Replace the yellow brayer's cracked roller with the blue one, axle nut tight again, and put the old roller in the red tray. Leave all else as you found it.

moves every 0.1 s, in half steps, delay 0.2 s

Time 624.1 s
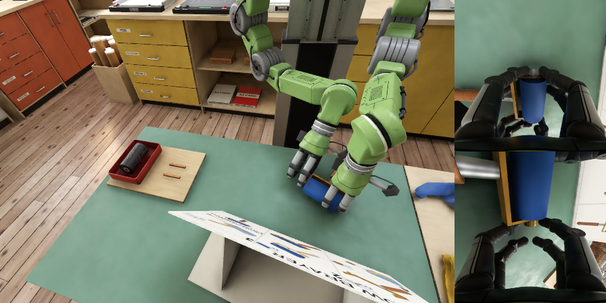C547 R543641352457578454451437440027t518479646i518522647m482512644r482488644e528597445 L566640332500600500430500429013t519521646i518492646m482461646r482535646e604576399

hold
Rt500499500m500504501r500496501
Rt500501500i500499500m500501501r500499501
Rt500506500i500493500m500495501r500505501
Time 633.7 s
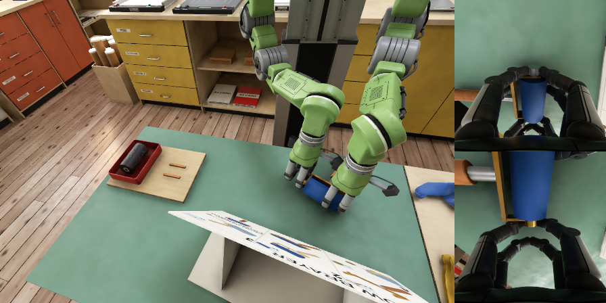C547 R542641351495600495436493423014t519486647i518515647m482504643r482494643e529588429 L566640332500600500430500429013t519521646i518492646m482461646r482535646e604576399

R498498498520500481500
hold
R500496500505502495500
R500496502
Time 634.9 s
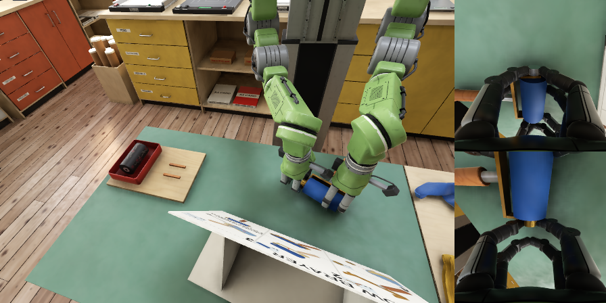C547 R542641351519596521439529426014t519485647i518515647m482504643r482494643e526581415 L566640332500600500430500429013t519521646i518492646m482461646r482535646e604576399

hold
R500498500506500492500
R498500498515500484500i500462478r500525485
R497500497518500482500
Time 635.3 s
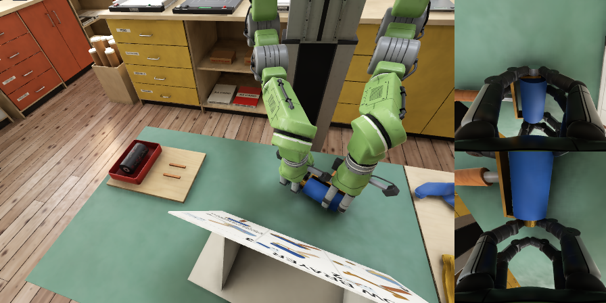C547 R542641351523594525440534428014t519486647i518515647m482504643r482494643e525580413 L566640332500600500430500429013t519521646i518492646m482461646r482535646e604576399

R498498498519500483500
R498498500512500489500
R500498500
hold
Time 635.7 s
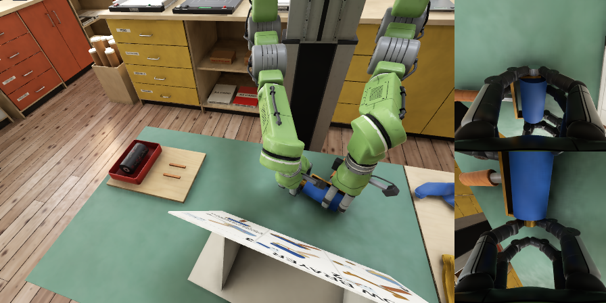C547 R542641351534587536445549433014t519485647i518515647m482504643r482494643e523576405 L566640332500600500430500429013t519521646i518492646m482461646r482535646e604575399

hold
R500498500507500494500
R498500498515500486500
R498500498516500482500
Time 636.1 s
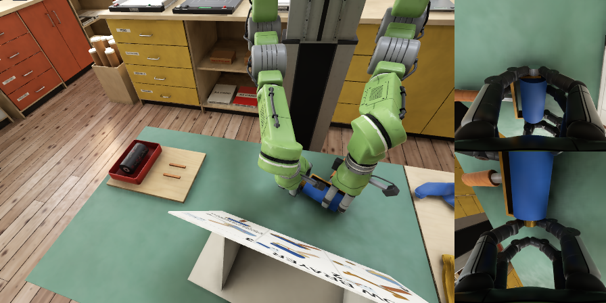C547 R542641351535586538446552434014t519485647i518515647m482504643r482494643e523575403 L566640332500600500430500429013t519521646i518492646m482462646r482535646e604576399

R498500498515500484500
R500498500510500492500
hold
hold
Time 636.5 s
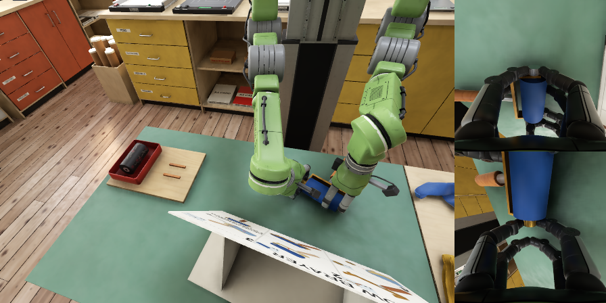C547 R542641350543577547452564440014t519485647i518515647m482504643r482494643e520571395 L566640332500600500430500429013t519521646i518492646m482461646r482535646e604575399

R500498502t500520490i501471485m500481489r500519489
Rt500507497i500489496m500493497r500507497
R500498502500500498500t500499500i500501500m500501500r500499500
Rt500499500i500501500m500501500r500499500
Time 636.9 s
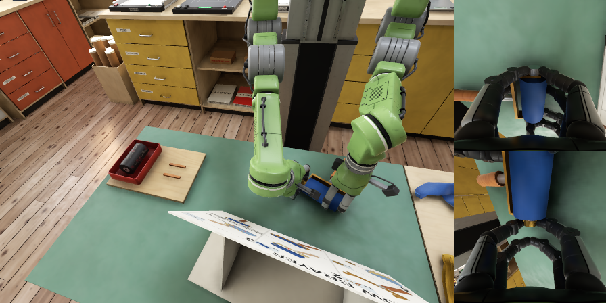C547 R542641350543577547452564440015t519485647i518515647m482504643r482494643e520571395 L566640332500600500430500429013t519521646i518492646m482462646r482535646e604576399

Rt500498500i500501500m500501500r500499500
Rt500498500i500501500m500502500r500498500
Rt500495500i500505500m500507501r500493501
Rm500511502r500491502
Ri500505499m500511502r500490502
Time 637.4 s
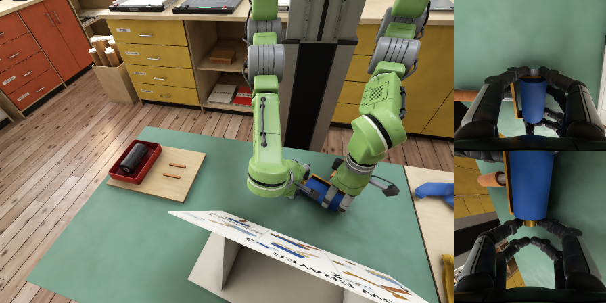C547 R542641350544576547452565440022t519481647i518519647m482508644r482490644e520571395 L566640332500600500430500429013t519521646i518492646m482461646r482535646e604576399

Rt500500499i500501499m500509502r500493502
Rr500495501
Ri500499500r500497501
R500498502497500503500
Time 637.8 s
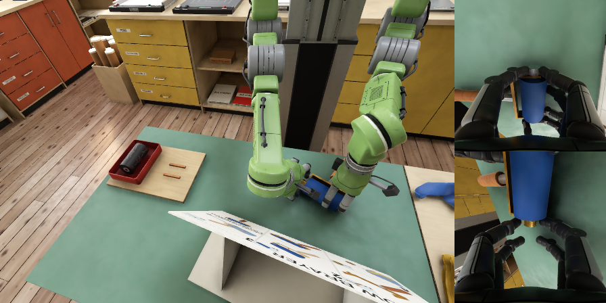C547 R542641350544576547452565440028t519479646i518522646m482519646r482481646e520571395 L566640332499600500430500429013t519521646i518492646m482461646r482535646e604576399

R503498503478500521500m500501500
R506496507459500538500
R508492510451500546500
R509494512444500553500
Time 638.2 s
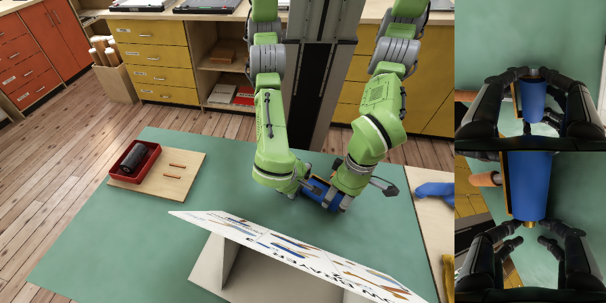C547 R542642350532588534444547432027t519479646i518522646m482521646r482479646e523575406 L566640332500600500430500429013t519521646i518492646m482461646r482535646e604575399

R509500512436500561500 Li499539473m499544483r499455482
R506498509442500552500
R503496505467498528500
hold
